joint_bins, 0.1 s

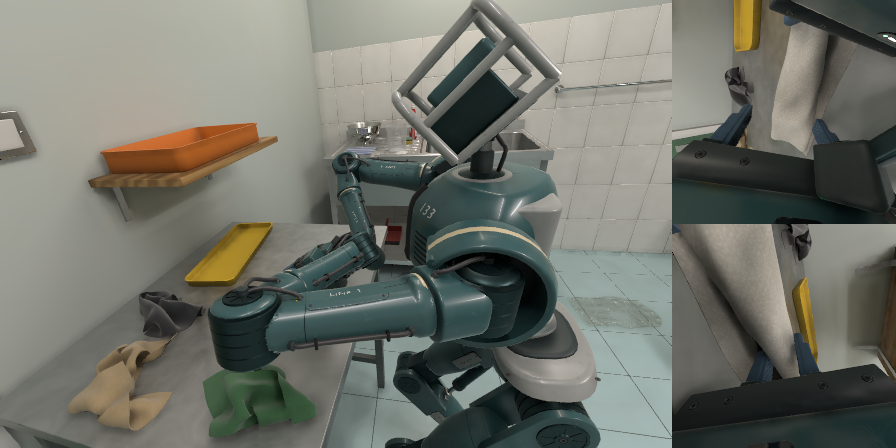R joints 98 14 -124 129 16 -103 37, 452 -49 858, 95 -1 -32, 32 0 95, 28. L joints 93 27 -102 137 34 -101 19, 418 69 885, 81 0 -59, -59 1 -81, 85. Torso joints 270. Base. Camera 121 606 1330, 28 -86 -42, -96 -26 -10

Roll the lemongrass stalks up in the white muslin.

128 127 126 127 128 128 130 63 129 131 136 122 146 134 119 197 130 128 128 128
